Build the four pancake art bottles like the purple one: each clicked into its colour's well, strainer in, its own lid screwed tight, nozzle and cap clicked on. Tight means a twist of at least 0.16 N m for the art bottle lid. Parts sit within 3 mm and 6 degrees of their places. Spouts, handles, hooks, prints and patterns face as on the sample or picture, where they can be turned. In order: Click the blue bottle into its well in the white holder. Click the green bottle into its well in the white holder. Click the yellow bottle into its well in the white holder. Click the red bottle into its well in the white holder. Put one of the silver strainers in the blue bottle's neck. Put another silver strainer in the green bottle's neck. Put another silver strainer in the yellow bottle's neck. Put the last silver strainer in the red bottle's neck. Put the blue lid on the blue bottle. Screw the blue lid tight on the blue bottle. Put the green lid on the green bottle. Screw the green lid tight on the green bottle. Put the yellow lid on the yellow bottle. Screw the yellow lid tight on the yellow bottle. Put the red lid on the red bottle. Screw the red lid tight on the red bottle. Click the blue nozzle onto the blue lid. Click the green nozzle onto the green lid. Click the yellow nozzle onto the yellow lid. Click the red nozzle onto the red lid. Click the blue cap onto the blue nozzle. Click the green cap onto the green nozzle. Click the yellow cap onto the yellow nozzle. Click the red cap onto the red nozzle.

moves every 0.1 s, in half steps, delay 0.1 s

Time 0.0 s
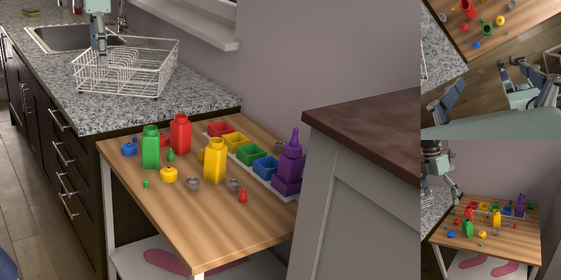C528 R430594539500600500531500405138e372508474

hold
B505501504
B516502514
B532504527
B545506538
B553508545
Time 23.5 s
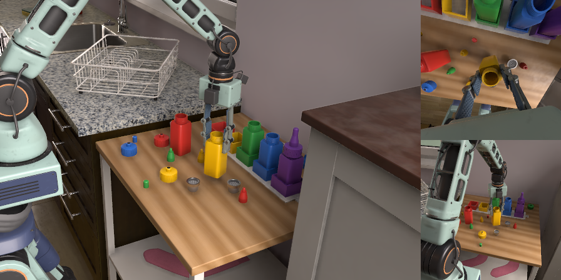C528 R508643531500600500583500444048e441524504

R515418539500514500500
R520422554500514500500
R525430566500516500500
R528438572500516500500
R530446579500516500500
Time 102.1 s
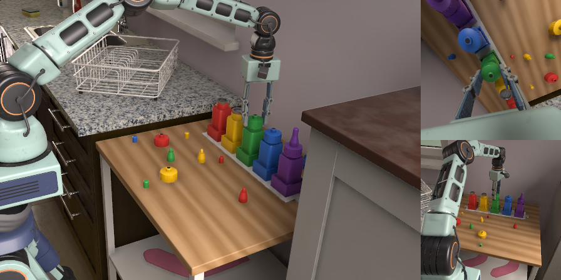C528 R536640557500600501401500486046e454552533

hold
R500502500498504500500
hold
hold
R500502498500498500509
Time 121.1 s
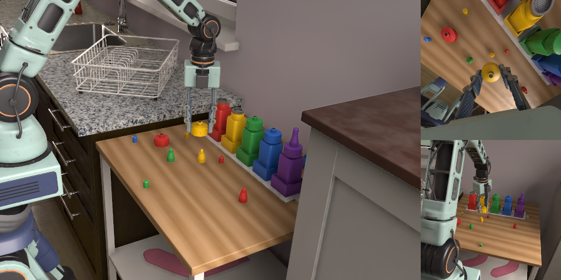C528 R500640552499600500598501518046e438524509

R567458564500422498500
R567462564500424498500
R569464566502422498500
R567474566502422500500
R563484561500422500500
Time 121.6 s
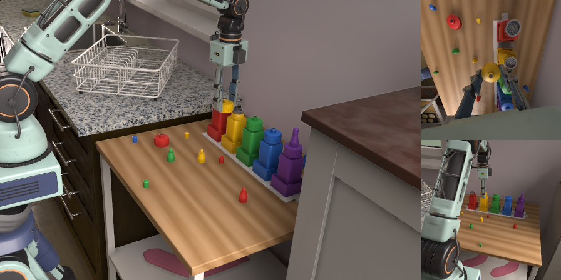C528 R516631568499600500567500575046e449534514

R548506548500424498500
R532522531502428498500
R515518513502454498500
hold
hold
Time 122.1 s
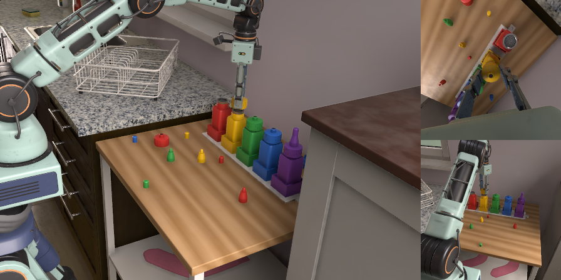C528 R525633576500600500516500599046e459549520

hold
R500512500
R498524500
R498530500
R500524500
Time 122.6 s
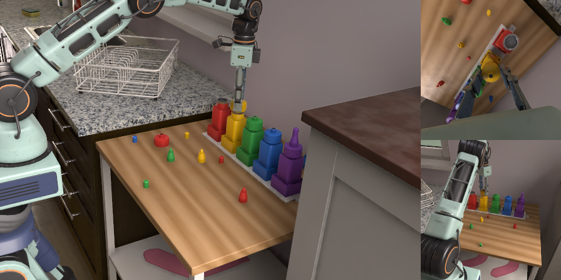C528 R525637576500600500517500599046e460549520

R500518500
R500512500500508500500
R500506500500546500500
R500506502500586500500
R500506502500608500500
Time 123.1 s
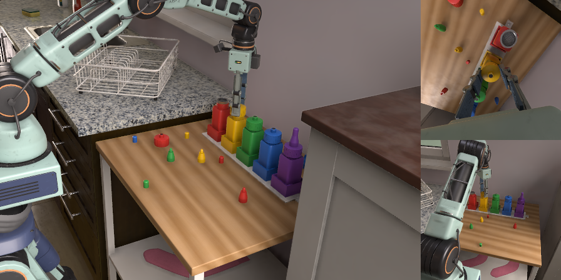C528 R525639576500600500539500592046e460550520

R500504502500610500500
R500504502502614500500
R500504502502612500500
R500504502500612500500
R500504502500612500500
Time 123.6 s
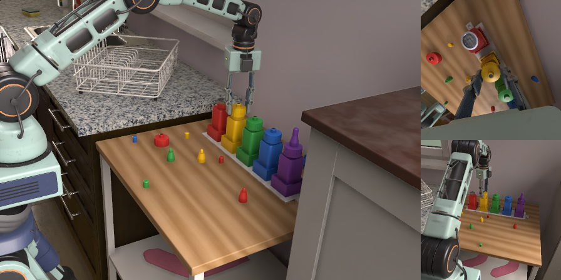C528 R525640576500600501599500514046e457549524

R500504502500610500500
R500504502500610500500
R500504502500610500500
R500504500500612500500
R500502500500614500500
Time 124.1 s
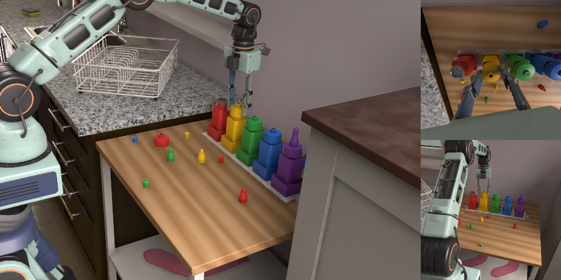C528 R525640576500600500555500416046e453549530

R500502500500612500500
R500502500500610500500
R500502500500610500500
R500502500500610500500e486508523
R500502500500612500500
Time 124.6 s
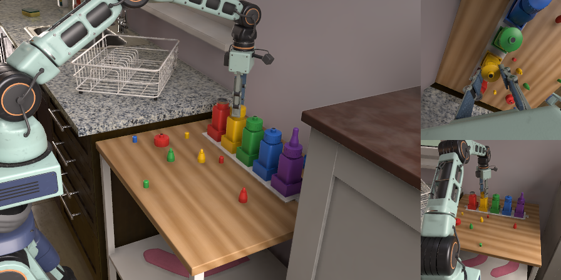C528 R525640576500600500464500407046e451550534

R500502500500610500500
R500502500500610500500
R500502500500610500500
R500502500500604500500
R500502500500564500500
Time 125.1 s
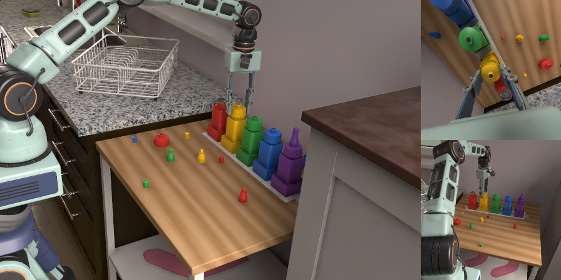C528 R525640576499600500400499491046e447552539

R500502500500522500500
hold
hold
R500500500500500500510
hold
hold
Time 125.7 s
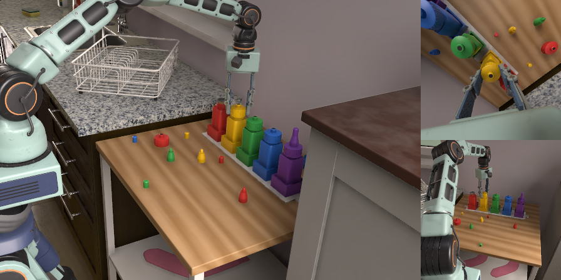C528 R525640576499600501400499502049e447553540

hold
R500500500500476500500
R500498500500432500500
R500496500500402500500
R502498498500392500500
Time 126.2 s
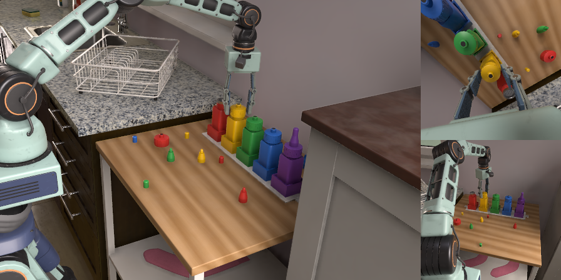C528 R525640576499600500405500469056e448551538

R500500500500390500500
R500500500500392500500
R500500500500390500500
R500500500500390500500
R500500500500390500500
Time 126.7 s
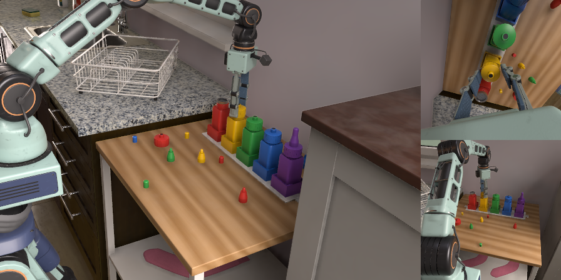C528 R525640576500600500477500403056e451550533

R500500500500390500500
R500500500500390500500e507496489
R500500502500392500500
R500500502500392500500
R500500500500392500500
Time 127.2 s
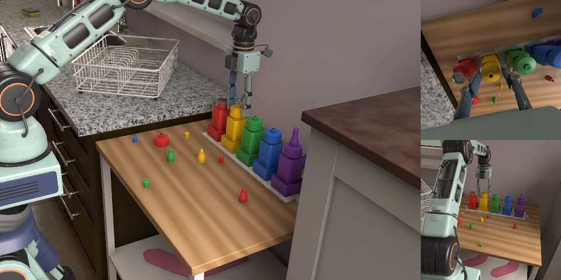C528 R525640576500600500572500430056e454549529

R500500500500392500500
R500500500500390500500
R500500500500390500500
R500500500500392500500
R500500500500390500500
